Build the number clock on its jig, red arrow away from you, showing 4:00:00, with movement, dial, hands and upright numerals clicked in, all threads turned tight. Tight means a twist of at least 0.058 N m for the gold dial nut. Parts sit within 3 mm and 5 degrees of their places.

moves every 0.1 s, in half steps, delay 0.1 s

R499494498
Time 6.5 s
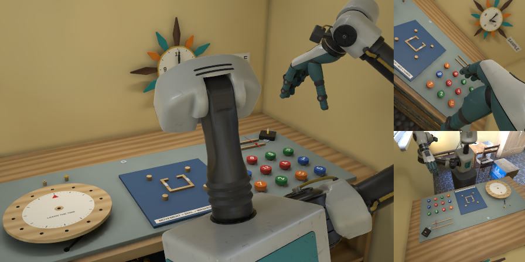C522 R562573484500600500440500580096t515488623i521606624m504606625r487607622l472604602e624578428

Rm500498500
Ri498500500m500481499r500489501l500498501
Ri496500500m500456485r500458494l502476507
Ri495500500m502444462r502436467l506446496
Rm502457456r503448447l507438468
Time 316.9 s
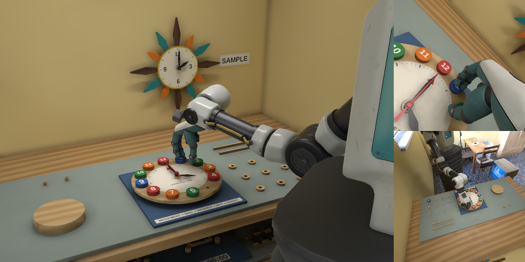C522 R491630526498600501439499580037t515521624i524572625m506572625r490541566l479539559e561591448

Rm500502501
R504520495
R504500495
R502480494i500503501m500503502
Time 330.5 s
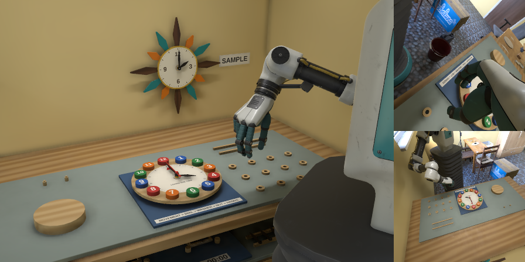C522 R537611497499600501430500429045t515517625i524577625m506577626r490540566l478539560e617573474

hold
hold
hold
R498498499
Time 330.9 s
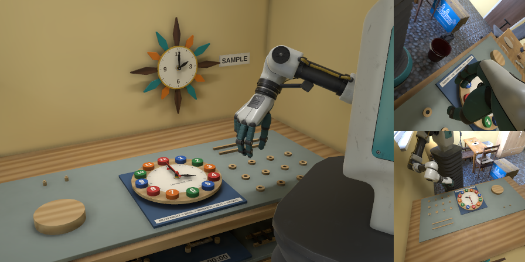C522 R537611497499600501430500429045t515517625i524577625m506577626r490540566l478539560e618573474

hold
hold
hold
hold
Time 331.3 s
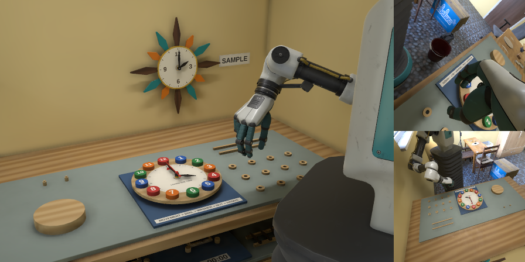C522 R537611497499600501430500429045t515517625i524577625m506577626r490540566l478539560e617574474

hold
hold
hold
hold
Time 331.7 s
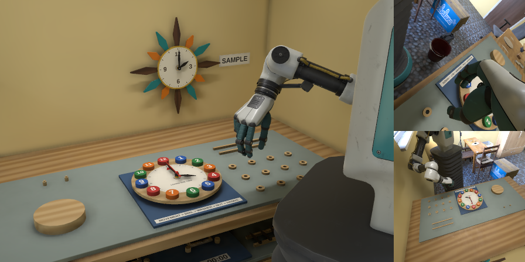C522 R537611497499600501430500429045t515517625i524577625m506577626r490540566l478539560e617574474

hold
hold
hold
hold
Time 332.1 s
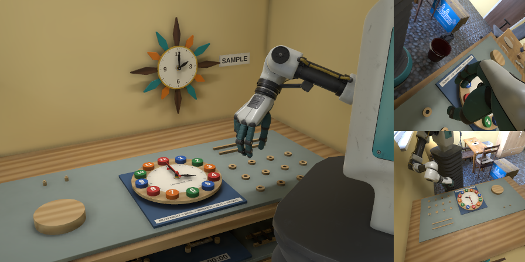C522 R537611497499600501430500429045t515517625i524577625m506577626r490540566l478539560e617574474

done
